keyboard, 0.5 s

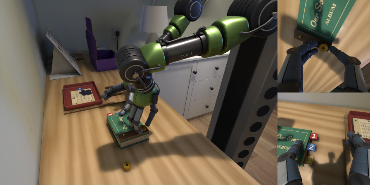R -101 371 585, -68 56 -47, -61 -9 78, 120, tips 0 -69 145, 12 68 147, -12 68 147. L 21 361 437, -6 100 -5, 72 8 69, 30, tips 0 24 145, 12 -23 147, -12 -23 147. Base. Camera 423, 1 47 88, 100 -2 0

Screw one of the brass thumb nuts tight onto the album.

R> x15 L> a3 s1 q59 x1
